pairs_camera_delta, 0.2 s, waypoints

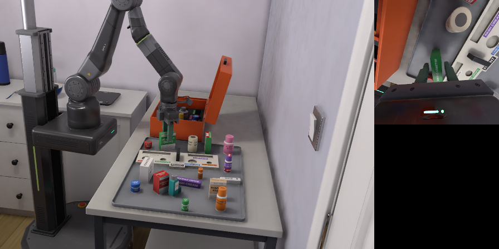R -81 46 1503, -6 92 38, 42 37 -83, 39. Camera 1511, 6 -92 -38

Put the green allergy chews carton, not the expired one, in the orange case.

position x=+0 y=+0 z=+0 grip=-3
